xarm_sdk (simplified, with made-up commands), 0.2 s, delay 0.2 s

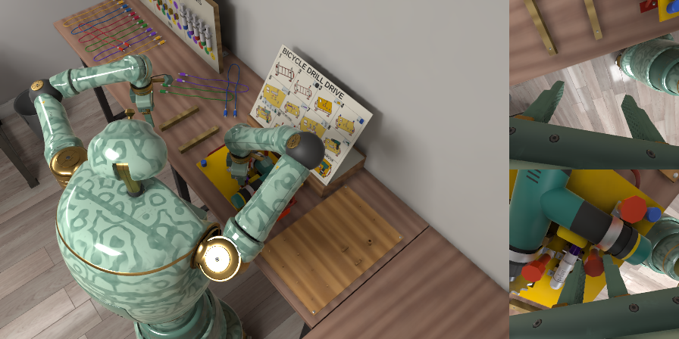R 393 -70 145, 0 0 -100, -92 -40 0, 25. L 407 302 226, 0 -1 -100, -78 -62 0, 81. Base. Camera -256 -516 1349, 48 29 -83, 52 -85 0
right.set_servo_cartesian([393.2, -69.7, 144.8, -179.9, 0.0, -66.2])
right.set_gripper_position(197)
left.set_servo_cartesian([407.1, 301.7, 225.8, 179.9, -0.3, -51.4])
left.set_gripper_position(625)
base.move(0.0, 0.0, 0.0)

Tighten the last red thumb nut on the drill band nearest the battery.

right.set_servo_cartesian([392.5, -69.1, 145.5, -179.9, 0.0, -65.8])
right.set_gripper_position(313)
left.set_servo_cartesian([406.7, 301.7, 225.9, 179.9, -0.3, -51.4])
base.move(0.0, 0.1, 0.0)
